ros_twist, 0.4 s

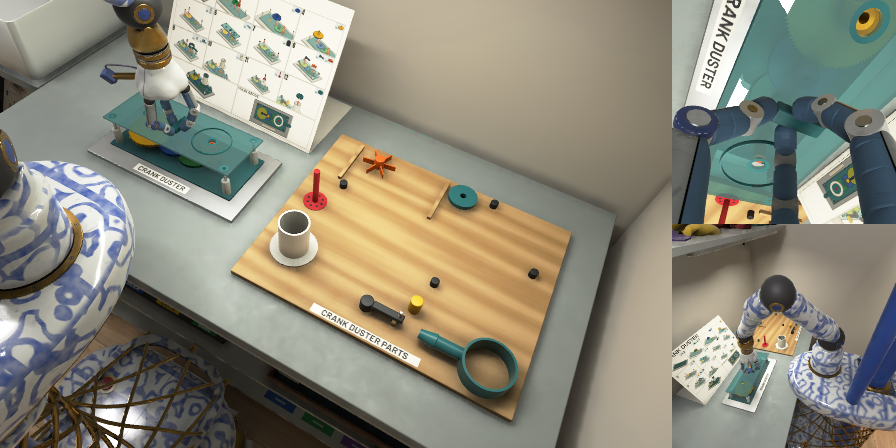R 435 65 95, 4 -3 -100, 100 0 4, 14, tips 0 -14 145, 12 9 146, -13 9 146. Base. Camera -101 -532 785, 56 24 -79, 48 -87 7

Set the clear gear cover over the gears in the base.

twist: {linear: {x: 0.000, y: 0.001, z: -0.019}, angular: {x: 0.00, y: 0.00, z: 0.00}}
gripper: {position: 0.000}
thumb: {thumb_x: 0.000, thumb_y: 0.000, thumb_z: 0.000}
index: {index_x: 0.000, index_y: 0.000, index_z: 0.000}
middle: {middle_x: 0.000, middle_y: 0.000, middle_z: 0.000}
cmd_vel: {linear: {x: 0.000, y: 0.000}, angular: {z: 0.000}}
